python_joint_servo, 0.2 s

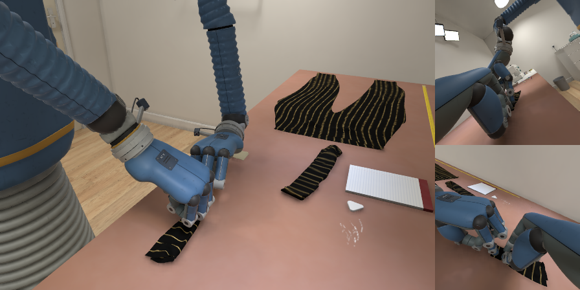R joints 98 4 46 102 37 47 -48, 616 99 24, -4 21 -98, 100 9 -2, 0, tips 27 61 196, 31 87 198, 11 72 101, -18 69 90. L joints 93 18 2 82 -98 77 11, 605 147 19, 14 -66 -74, -15 72 -67, 0, tips 37 -69 129, 32 -77 198, 10 -70 120, -19 -65 107. Torso joints 300. Camera 952 -403 521, -42 78 -46, 88 47 0
right.servo_j([1.719, 0.069, 0.795, 1.776, 0.645, 0.823, -0.844])
right.gripper.move(0.000)
right.move_thumb(0.027, 0.061, 0.196)
right.move_index(0.031, 0.087, 0.198)
right.move_middle(0.011, 0.072, 0.101)
right.move_ring(-0.018, 0.069, 0.090)
left.servo_j([1.626, 0.309, 0.041, 1.428, -1.712, 1.347, 0.195])
left.gripper.move(0.000)
left.move_thumb(0.037, -0.069, 0.129)
left.move_index(0.032, -0.077, 0.198)
left.move_middle(0.010, -0.070, 0.120)
left.move_ring(-0.019, -0.065, 0.107)
torso.move(0.300)

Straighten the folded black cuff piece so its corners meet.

right.servo_j([1.713, 0.068, 0.794, 1.773, 0.634, 0.826, -0.840])
right.move_thumb(0.027, 0.069, 0.195)
right.move_index(0.031, 0.081, 0.196)
left.servo_j([1.619, 0.308, 0.042, 1.422, -1.711, 1.346, 0.195])
left.move_thumb(0.037, -0.071, 0.129)
left.move_index(0.031, -0.078, 0.199)
left.move_middle(0.010, -0.070, 0.119)
left.move_ring(-0.018, -0.064, 0.107)
